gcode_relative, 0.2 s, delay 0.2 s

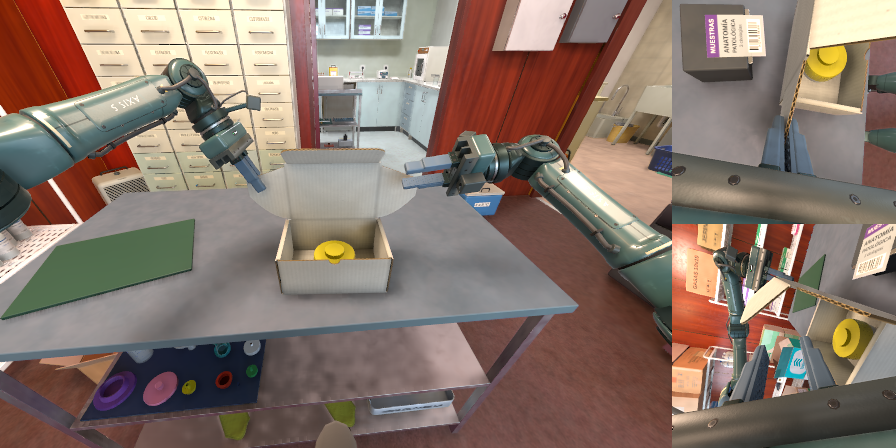R 535 -136 227, -1 99 -16, 49 -13 -86, 36. L 591 161 182, -1 -47 -88, -100 1 1, 3. Base. Head 0 34. Camera 118 0 406, 83 0 -57, 0 -100 0

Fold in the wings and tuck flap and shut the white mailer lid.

T1 G91 G1 X9.5 Y-11.3 Z5.6 A-10.2 B-9.7 C8.2 S35.9
T2 G91 G1 X0.0 Y0.0 Z0.0 A0.0 B0.0 C0.0 S5.0
